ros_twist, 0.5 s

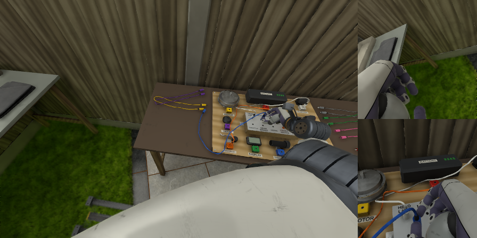R 326 -555 924, 50 28 -82, 50 -86 1, 2, tips 17 35 107, 18 58 109, 7 45 63, -10 43 56, -22 42 50. L 390 469 1136, 0 0 -100, -100 1 0, 10, tips 17 -29 107, 18 -65 108, 6 -43 74, -10 -40 66, -21 -40 59. Base. Head -22 55. Camera 117 -27 1474, 53 -22 -82, -38 -93 0

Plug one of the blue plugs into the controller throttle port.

right_twist: {linear: {x: -0.014, y: -0.006, z: -0.042}, angular: {x: 0.10, y: -0.16, z: -0.02}}
right_gripper: {position: 0.000}
right_thumb: {thumb_x: -0.001, thumb_y: 0.000, thumb_z: 0.000}
right_index: {index_x: -0.001, index_y: 0.000, index_z: 0.000}
right_middle: {middle_x: 0.000, middle_y: 0.000, middle_z: 0.000}
right_ring: {ring_x: 0.000, ring_y: 0.000, ring_z: 0.000}
right_little: {little_x: 0.000, little_y: 0.000, little_z: 0.000}
left_twist: {linear: {x: 0.000, y: 0.000, z: 0.000}, angular: {x: 0.00, y: 0.00, z: 0.00}}
left_gripper: {position: 0.010}
left_thumb: {thumb_x: 0.000, thumb_y: 0.000, thumb_z: 0.000}
left_index: {index_x: 0.000, index_y: 0.000, index_z: 0.000}
left_middle: {middle_x: 0.000, middle_y: 0.000, middle_z: 0.000}
left_ring: {ring_x: 0.000, ring_y: 0.000, ring_z: 0.000}
left_little: {little_x: 0.000, little_y: 0.000, little_z: 0.000}
cmd_vel: {linear: {x: 0.000, y: 0.000}, angular: {z: 0.000}}
head: {pan: 0.00, tilt: 0.00}
